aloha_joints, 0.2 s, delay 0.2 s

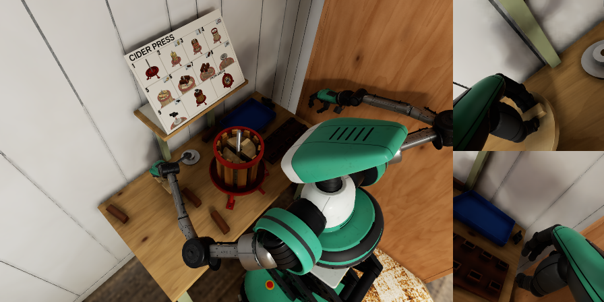R joints 76 138 -73 135 101 -20 1, 383 -465 217, 28 -2 -96, 96 -2 28, 28, tips 15 25 124, 24 68 125, 6 68 125, -10 40 66, -22 39 59. L joints 62 35 -41 81 38 -68 25, 689 231 70, 1 -1 -100, -100 4 -1, 13, tips 15 -32 124, 24 -60 125, 6 -60 126, -10 -41 57, -22 -41 52. Torso joints 152. Base. Camera 2 517 1168, 43 -42 -80, -72 -70 -1
[1.088, 0.613, -0.708, 1.406, 0.655, -1.186, 0.439, 0.13, 0.015, -0.032, 0.124, 0.024, -0.060, 0.125, 0.006, -0.060, 0.126, -0.010, -0.041, 0.057, -0.022, -0.041, 0.052, 1.330, 2.402, -1.271, 2.359, 1.767, -0.357, 0.023, 0.29, 0.015, 0.025, 0.124, 0.024, 0.068, 0.125, 0.006, 0.068, 0.125, -0.010, 0.040, 0.066, -0.022, 0.039, 0.059, 0.152, 0.000, 0.000, 0.000]

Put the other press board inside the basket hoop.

[0.896, 0.832, -0.637, 1.803, 0.549, -1.390, 0.855, 0.00, 0.017, -0.050, 0.118, 0.023, -0.053, 0.123, 0.005, -0.051, 0.122, -0.011, -0.042, 0.056, -0.021, -0.041, 0.051, 1.329, 2.401, -1.272, 2.358, 1.765, -0.356, 0.024, 0.29, 0.015, 0.025, 0.124, 0.024, 0.068, 0.125, 0.006, 0.067, 0.125, -0.010, 0.040, 0.066, -0.021, 0.039, 0.058, 0.152, 0.000, 0.000, 0.000]
